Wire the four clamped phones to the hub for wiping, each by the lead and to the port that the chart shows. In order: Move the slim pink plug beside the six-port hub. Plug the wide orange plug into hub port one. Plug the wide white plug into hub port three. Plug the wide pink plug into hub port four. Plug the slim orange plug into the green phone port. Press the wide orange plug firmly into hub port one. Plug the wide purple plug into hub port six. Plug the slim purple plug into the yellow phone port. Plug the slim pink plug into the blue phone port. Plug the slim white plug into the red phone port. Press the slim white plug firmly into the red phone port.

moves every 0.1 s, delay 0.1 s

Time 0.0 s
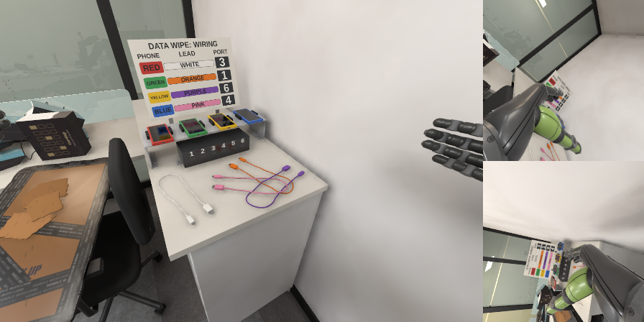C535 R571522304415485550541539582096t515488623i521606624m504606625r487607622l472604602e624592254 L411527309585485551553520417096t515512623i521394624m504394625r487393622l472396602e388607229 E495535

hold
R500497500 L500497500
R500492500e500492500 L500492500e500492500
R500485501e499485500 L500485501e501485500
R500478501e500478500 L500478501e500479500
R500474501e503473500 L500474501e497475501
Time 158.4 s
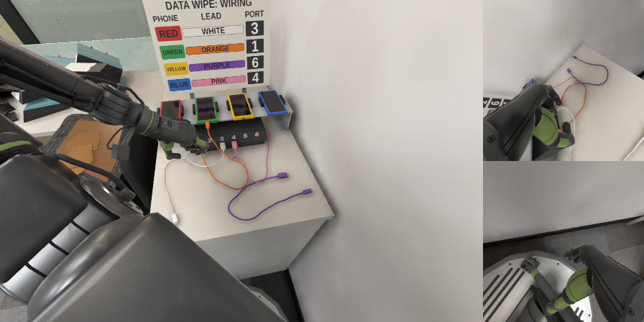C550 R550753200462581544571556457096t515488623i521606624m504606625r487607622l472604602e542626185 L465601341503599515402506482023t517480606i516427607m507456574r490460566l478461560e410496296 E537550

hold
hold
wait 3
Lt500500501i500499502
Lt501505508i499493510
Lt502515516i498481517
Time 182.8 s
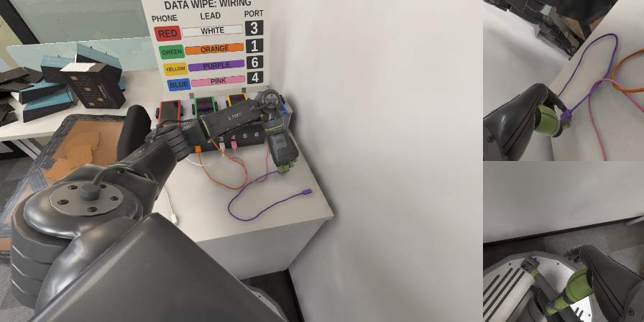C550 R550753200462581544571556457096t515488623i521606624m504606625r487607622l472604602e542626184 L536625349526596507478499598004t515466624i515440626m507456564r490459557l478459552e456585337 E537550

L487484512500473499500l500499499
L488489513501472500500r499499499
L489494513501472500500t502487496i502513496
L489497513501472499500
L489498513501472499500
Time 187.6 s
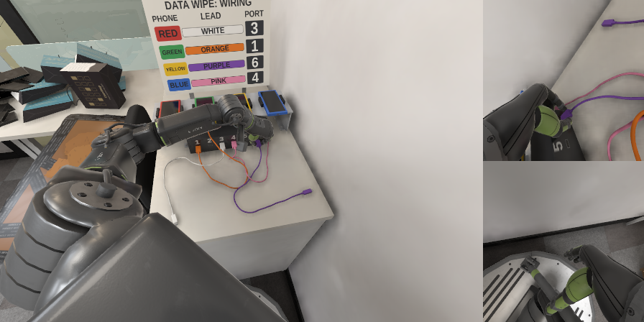C550 R550753200462581544571556457096t515488623i521606624m504606625r487607622l472604602e542626185 L519625378494594533401499485005t516467624i515439626m507455562r489457556l478458550e429583330 E537550

L500500501
L501499499t500486495i503514495
Lt500484495i503516495
hold
Lt500485495
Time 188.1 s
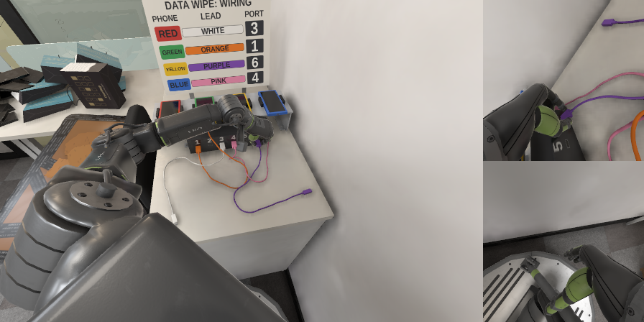C550 R550753200462581544571556457096t515488623i521606624m504606625r487607622l472604602e542626185 L519625379494594533401499485005t516467624i516440626m507455562r489457556l478458550e429583330 E537550

Li502516494
hold
L500499500
Lt501483494i502517494
hold
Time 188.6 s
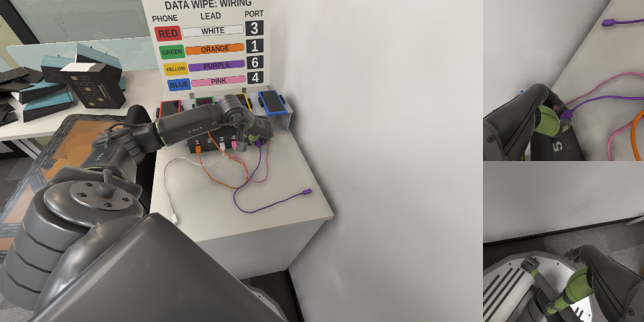C550 R550753200462581544571556457096t515488623i521606624m504606625r487607622l472604602e542626185 L519625378494594533401499485005t516467624i516440626m507455562r489457556l478458550e429583330 E537550

hold
L500499501
L499499501
L499499502t501482494i503519493
Lt502478492i504523491
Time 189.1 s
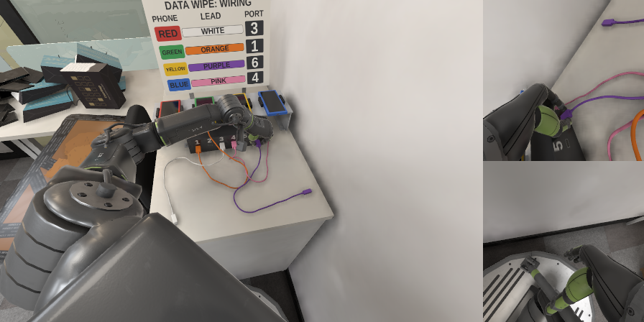C550 R550753200462581544571556457096t515488623i521606624m504606625r487607622l472604602e542626185 L519625379494594533401499486005t516467624i515440626m507455562r489457556l478458550e429583330 E537550

L500499502t502475490i505526489
L499499502t503471487i506529486
L499499503t503468485i506532484
Lt503466483i507535481
L499499503
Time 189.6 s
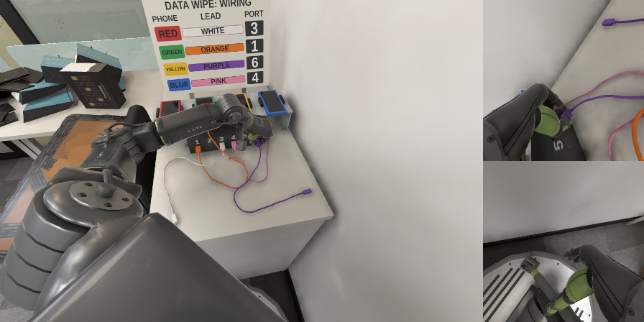C550 R550753200462581544571556457096t515488623i521606624m504606625r487607622l472604602e542626185 L518625379494594533401499486004t516466624i516440626m507455562r489457556l478458550e429583330 E537550

L499499503
L499499504
hold
L499500504
L499500505
hold
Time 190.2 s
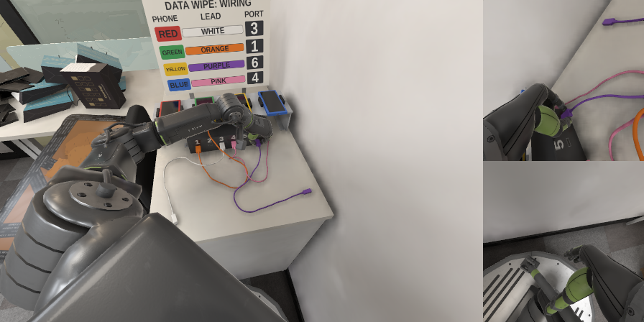C550 R550753200462581544571556457096t515488623i521606624m504606625r487607622l472604602e542626185 L518625380494594533401499486003t517466624i516440626m507455562r489457556l478458550e429583331 E537550

L499499504501499500500
hold
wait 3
L498500505
hold
hold
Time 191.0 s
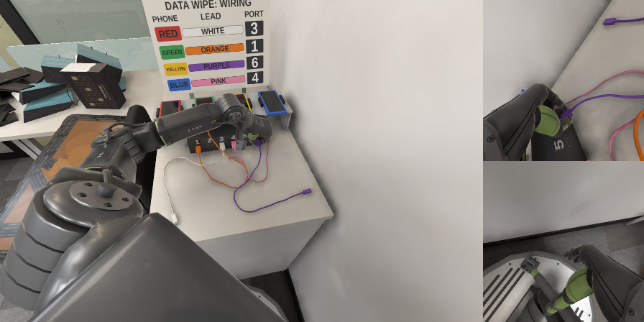C550 R550753200462581544571556457096t515488623i521606624m504606625r487607622l472604602e542626185 L518625380494594533401499485003t517466624i516440626m507455562r489457556l478458550e429583331 E537550

L498500506
L497500506
L497500506
L497500506
L497500507
hold
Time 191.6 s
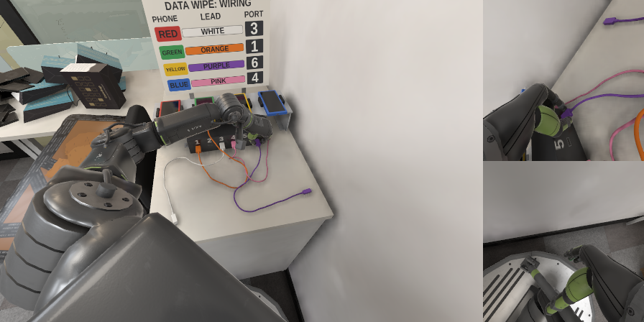C550 R550753200462581544571556457096t515488623i521606624m504606625r487607622l472604602e542626185 L518625380494594533401499485003t517466624i516440626m507455562r489457556l478458550e428583331 E537550

L497500507
L497500508
hold
L496500508
hold
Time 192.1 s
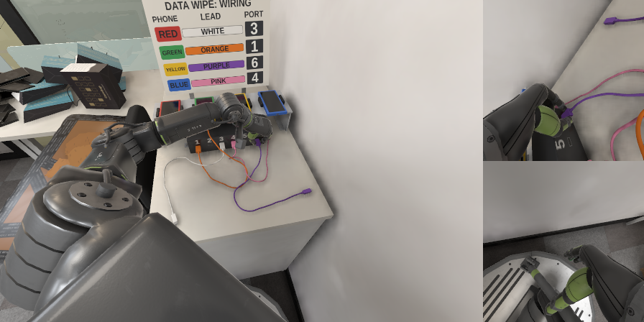C550 R550753201462581544571556457096t515488623i521606624m504606625r487607622l472604602e542626185 L518625381495594533401499486003t518465624i516440626m507455562r489457556l478458550e429583331 E537550

L496500509
Lt500468484i507536480
L495501509
L495501510
hold
L495501510
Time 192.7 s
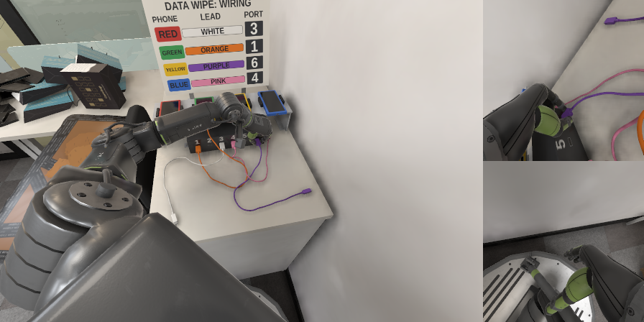C550 R550753201462581544571556457096t515488623i521606624m504606625r487607622l472604602e542626186 L518625381495594533401499486003t519465623i516440626m507455562r489457556l478458550e429583331 E537550

L495500508
L495500509t498467484i507536480
hold
L496500510
L496500510
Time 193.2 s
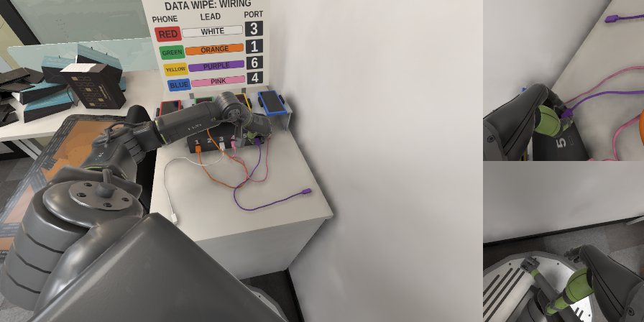C550 R550753201462581544571556457096t515488623i521606624m504606625r487607622l472604602e542626186 L518625382495594533401499486003t518466624i516440626m507455562r489457556l478458550e429583331 E537550

L496500510
L496500511
hold
L500501502500500500500t501467484
L499500502
L498500503500499500500
hold
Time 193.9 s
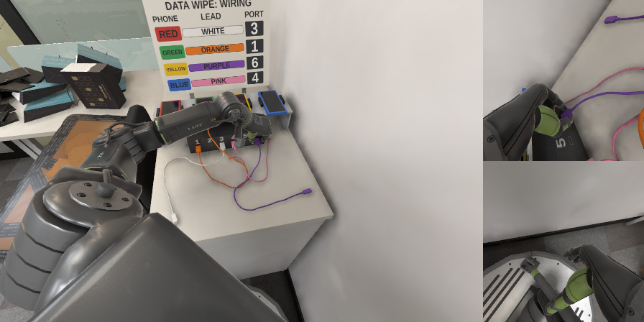C550 R550753200462581544571556457096t515488623i521606624m504606625r487607622l472604602e542626185 L518625382495595532401499486003t517466624i516440626m507455562r489457556l478458550e429583331 E537550

hold
hold
L498500502501499501500
L499500501
L499500500
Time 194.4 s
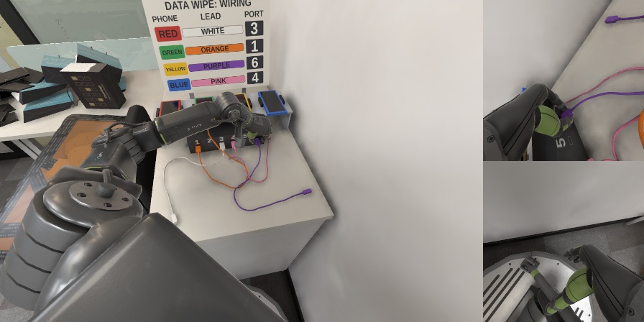C550 R550753200462581544571556457096t515488623i521606624m504606625r487607622l472604602e542626185 L518625381495594532401499485003t517466624i516440626m507455562r489457556l478458550e429583331 E537550

hold
L500500500
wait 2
Lt502482494i503520493
Lt501500500i500501500
Lt500502500i500498500
Lt499504500i499496500
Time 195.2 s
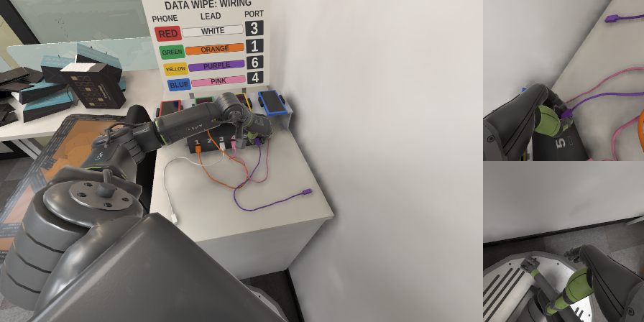C550 R550753200462581544571556457096t515488623i521606624m504606625r487607622l472604602e542626185 L518625381494594533401499485005t517467624i516438626m507455562r489457556l478458550e429583330 E537550

L500500499t499510500i499491499m500500502r500501502l500501501
Lt498511500i499489499m500503504r500502506l501503503
Lt498507500i499493499m499500507r500501504l500502504
Lt499503500i500498500m499500506r501502504l501502506
Li500501500m500500506r500501505
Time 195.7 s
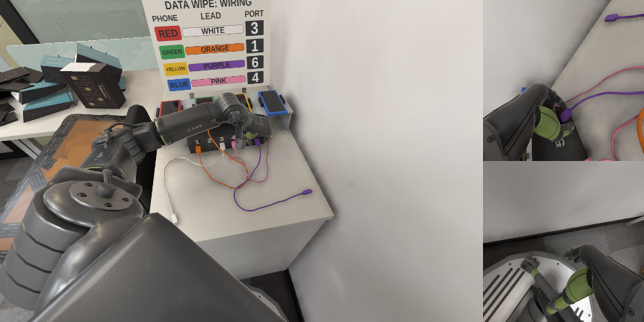C550 R550753200462582544571556457096t515488623i521606624m504606625r487607622l472604602e542626185 L518625381494594533401499485021t515478624i515427625m506456568r490459560l478460554e429583330 E537550

Lm500501505l501500504
Lr500499503
Lr500500502l500500502
hold
Lr500500501
hold
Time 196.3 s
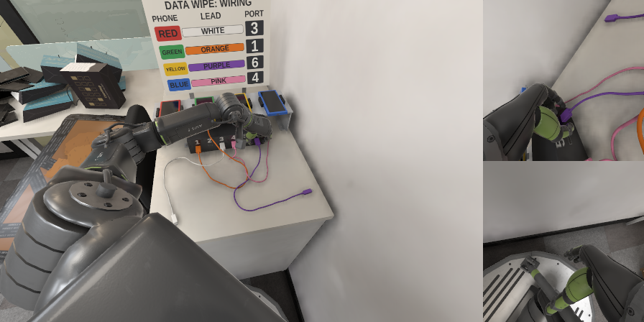C550 R550753200462582544571556457096t515488623i521606624m504606625r487607622l472604602e542626185 L518625381494594533401499485021t515478624i515428625m506457573r490460566l478461559e429583330 E537550

L501493496
L502484491
L504473484498498497500
L507464476494494492500
L508465473491493489500e496505495
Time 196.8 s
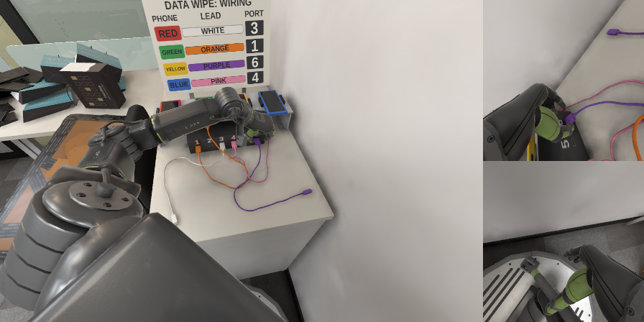C550 R550753200462582544571556457096t515488623i521606624m504606625r487607622l472604602e542626184 L520615374498596529402504481021t515478624i515428625m506457574r490460566l478461560e427581330 E537550

L507475478491493488500e507531486
L506484483491493488500e518549478
L504487485491492489500e527552474
L504490484492492489500e530548472
L504494485494493491500e529540473
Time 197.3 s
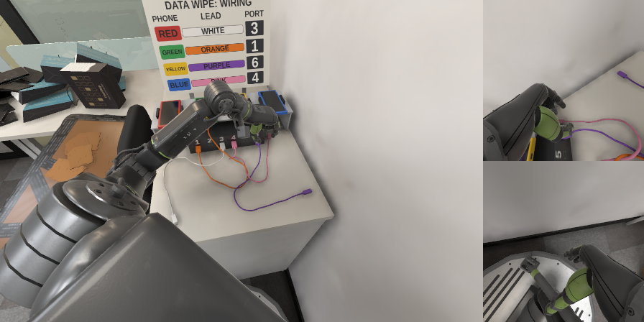C550 R550753200462582544571556457096t515488623i521606624m504606625r487607622l472604602e542626185 L523605365516598515408520467021t515478624i515428625m506457574r490460566l478461560e433598322 E537550

L503497490497496495500e519523483
Le507507494
L500500500500500500500
hold
hold
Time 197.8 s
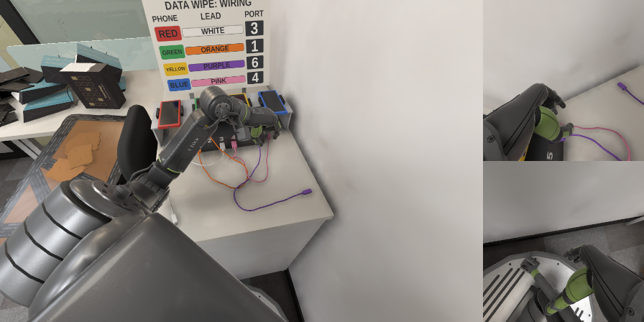C550 R550753200462581544571556457096t515488623i521606624m504606625r487607622l472604602e542626185 L524605361522597511411525462021t515478624i515428625m506457574r490460566l478461560e441609314 E537550

Lt500503501i500495501
Lt500513502i499484502
Lt500525501i500477501
Lt500529498i500473497
Lt500522497i501481496
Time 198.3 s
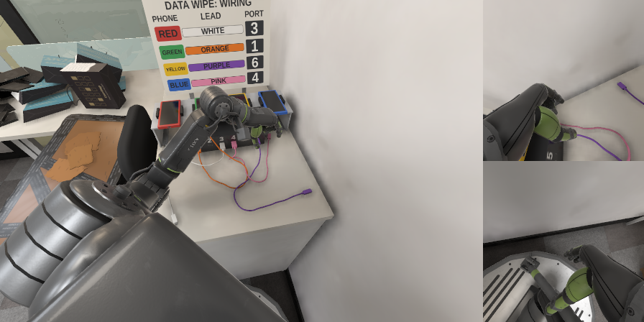C550 R550753200462581544571556457096t515488623i521606624m504606625r487607622l472604602e542626185 L524605361522597511411525462047t515495626i515409627m506457574r490460566l478461560e441608314 E537550

hold
hold
Li500499500
hold
hold
L503504501t500496501i500505501e505504497
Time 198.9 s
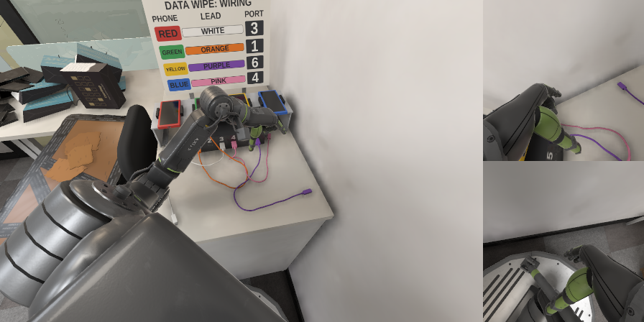C550 R550753200462581544571556457096t515488623i521606624m504606625r487607622l472604602e542626185 L524605361522597511411525462072t515512623i515394624m506457574r490460566l478461560e441608314 E537550

L505509503500500501500t500489502i499512502e511507495
L507514505502503504500t500487501i500512501e514507497
L509516506505505508500t500488499i500514495e512502502
L509517505507506510500t500490494i500512490
L508516504507507510500t500490488
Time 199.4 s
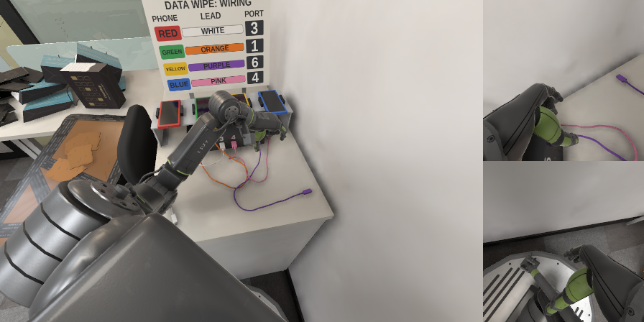C550 R550753200462581544571556457096t515488623i521606624m504606625r487607622l472604602e542626185 L527611364515598515407519467048t515497624i515412623m506457574r490460566l478461560e446611314 E537550

L507517504507507509500t500494491i500504492
L507518503507506509500i500503493
L506520503508506508500t500498497i500501499
L505522502507506507500t500494497i500504500r500500499l501500499
L503519500t500498495i500500499r500500501l501500500
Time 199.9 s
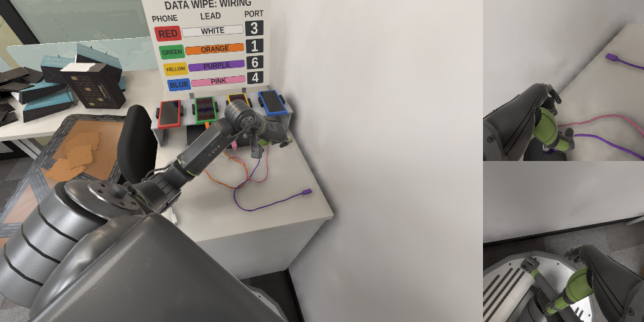C550 R550753200462581544571556457096t515488623i521606624m504606625r487607622l472604602e542626185 L530622366501596527402506481035t515488613i515419612m506457574r490460566l478461560e448609316 E537550

L502513500501501501500t500497501i501504498r500500499
L501506500501500500500t500494501i501507497m500500497r500500497l500500498
L500502499t500501499i500499499m500500501r500500501l500500501
Lr500500501l500500501
hold
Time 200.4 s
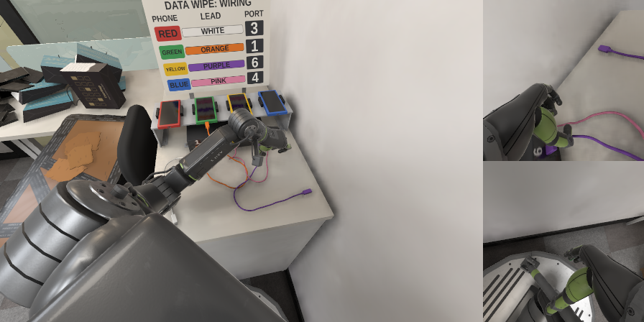C550 R550753200462581544571556457096t515488623i521606624m504606625r487607622l472604602e542626185 L530627366499595530402505483030t515485610i516422610m506457574r490460566l479461560e448611314 E537550

hold
hold
L500499500
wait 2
L500500500
L500503501
L500505501
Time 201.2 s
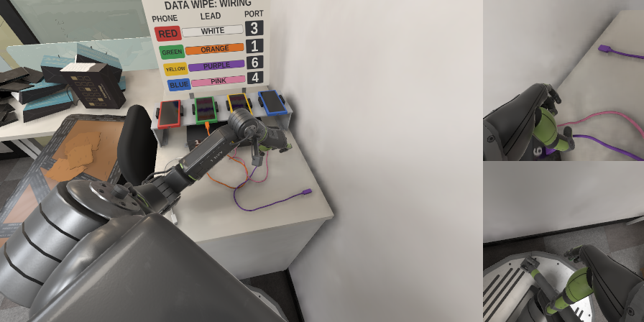C550 R550753200462581544571556457096t515488623i521606624m504606625r487607622l472604602e542626185 L530627367499595530402505483033t515487610i515420610m506457575r490460566l479461560e448611314 E537550

L500505501
L500504501
L500504501
L500505501
L500505501
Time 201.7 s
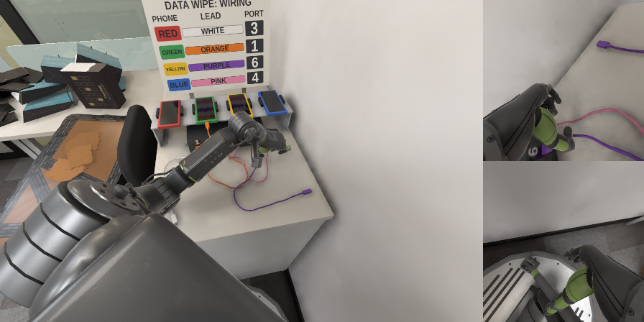C550 R550753200462581544571556457096t515488623i521606624m504606625r487607622l472604602e542626185 L530630368499595530402505483033t515487610i515420610m506457575r490460566l479461560e447611313 E537550

L500505500500501500500
L500505500
L500504500
L500503500
L500503500
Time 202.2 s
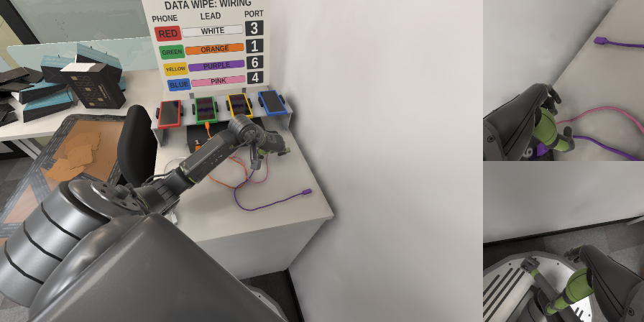C550 R550753200462581544571556457096t515488623i521606624m504606625r487607622l472604602e542626185 L530633368500595530401505484033t515487610i515420610m506457575r490460566l479461560e447612312 E537550

L501503500
L501503499
L500503499
L500503499
L500503500
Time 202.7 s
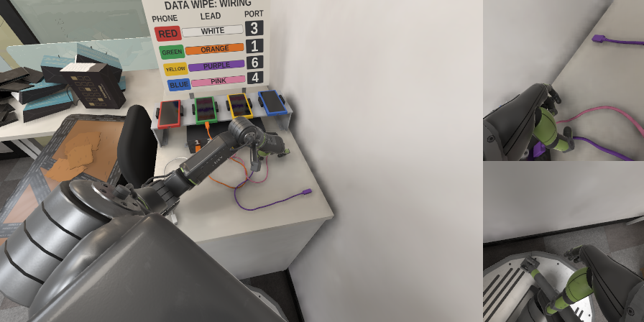C550 R550753200462581544571556457096t515488623i521606624m504606625r487607622l472604602e542626185 L530635368499595530401505484033t515487609i515420610m506457575r490460566l479461560e447612312 E537550

L500503500
L500499500t501500500
hold
L501499500
hold
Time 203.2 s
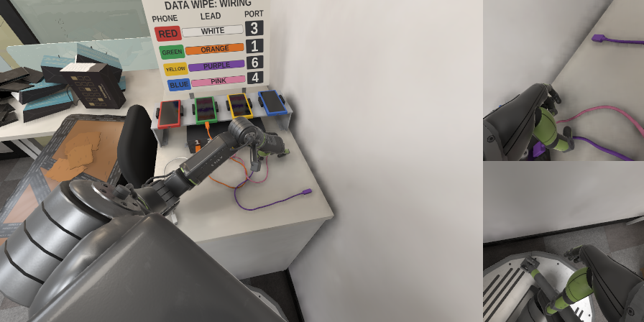C550 R550753200462581544571556457096t515488623i521606624m504606625r487607622l472604602e542626185 L530635368499595530401504484033t515486609i515420610m506457575r490460566l479461560e447612312 E537550

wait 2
L503500497
L505501493
L508501489
L511500486t502501501
L513500485
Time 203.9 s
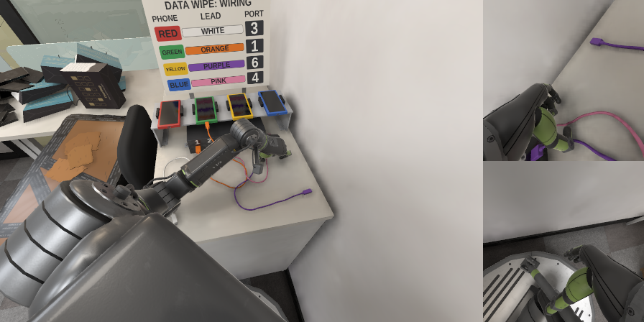C550 R550753200462581544571556457096t515488623i521606624m504606625r487607622l472604602e542626185 L533635365499595530401505484033t515486609i515420610m506457575r490460566l479461560e449614310 E537550

L513500485
L513501485
L512501485
L512501485
L512501485500499499500
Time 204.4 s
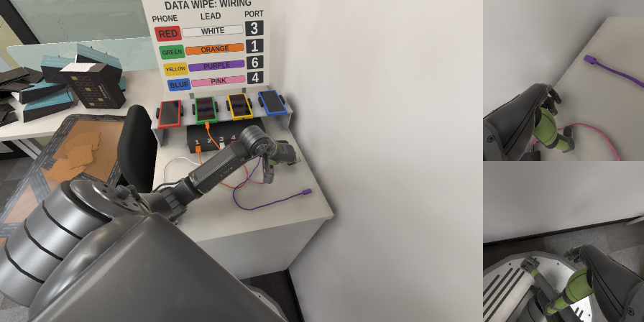C550 R550753200462581544571556457096t515488623i521606624m504606625r487607622l472604602e542626185 L539635358499595530401504484033t515487609i515420610m506457575r490460566l479461560e453616308 E537550

L512501485
L512502485
L513502485
L513502484
L512502485
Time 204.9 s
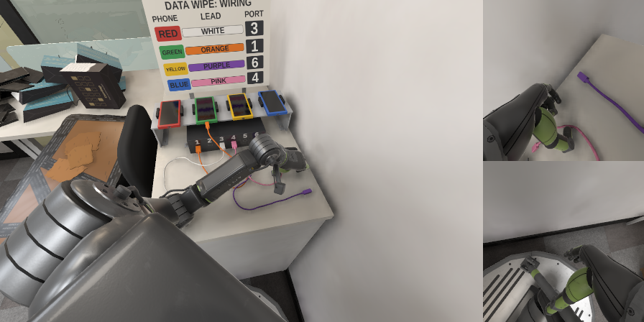C550 R550753200462581544571556457096t515488623i521606624m504606625r487607622l472604602e542626185 L545635350500595530402505483033t515487609i515420610m506457575r490460566l479461560e457618305 E537550

L512502486e507502496
L510502488
L507501491
L502498497t503501500
L498493503
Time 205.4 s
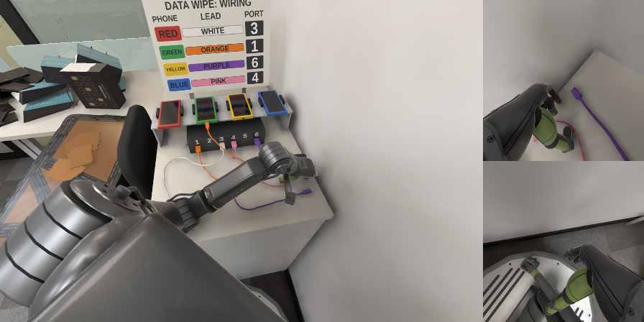C550 R550753200462581544571556457096t515488623i521606624m504606625r487607622l472604602e542626185 L550635344500595530402505483033t515487609i515420610m506457575r490460566l479461560e461619303 E537550

L496485506t502500500
L495479506t499499500
L494476506t498499500
L495478506
L497486504
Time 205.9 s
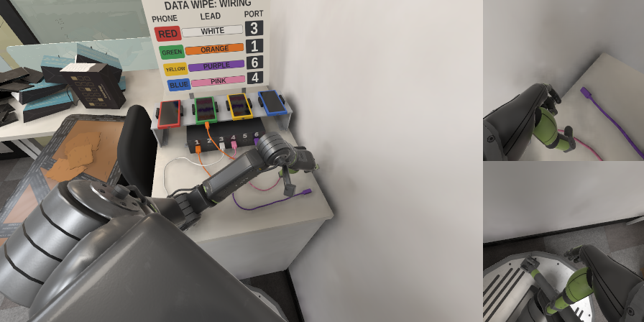C550 R550753200462581544571556457096t515488623i521606624m504606625r487607622l472604602e542626185 L548627346500595530402505483033t516487609i515420610m506457575r490460566l479461560e462617306 E537550

L499495501
hold
hold
L503494494500502500500t501495497i501505497
L505489488499506500500
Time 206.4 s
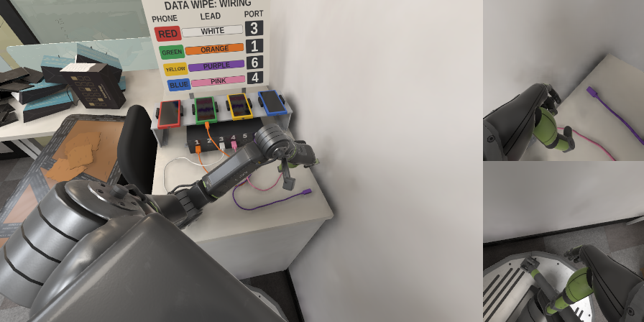C550 R550753200462581544571556457096t515488623i521606624m504606625r487607622l472604602e542626185 L547624347500595530402505483033t516487609i515420610m506457575r490460566l479461560e462616308 E537550

L505490487497515501500
L505495489495524502500t500497499i500501500
L504499491494528502500t500496499i500504499m500500499r500500499l500500499
L503501492493529502500t500498500i500502500m500499500r499500500
L503502493493529502500t500496500i500505499m500500499r500500499
